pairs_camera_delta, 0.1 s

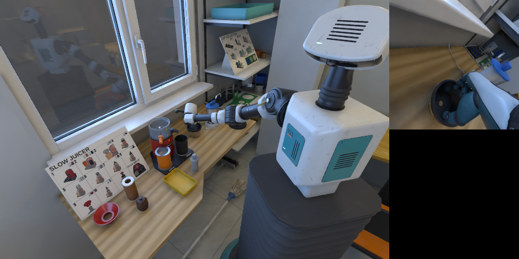R -5 -25 1447, 5 82 57, 22 -56 79, 40, tips 15 9 124, 15 84 125, 6 43 74, -10 40 66, -21 39 60. Base. Camera 884, -5 -82 -57

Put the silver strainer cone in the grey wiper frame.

position x=+0 y=+2 z=+2 rotation rx=+0.2 ry=+0.0 rz=+0.0 grip=-1 thumb thumb_x=+0 thumb_y=+1 thumb_z=+0 index index_x=+0 index_y=-1 index_z=+0 middle middle_x=+0 middle_y=+0 middle_z=+0 ring ring_x=+0 ring_y=+0 ring_z=+0 little little_x=+0 little_y=+1 little_z=+0 | base forward=+0 left=+0 turn_left=+0.0
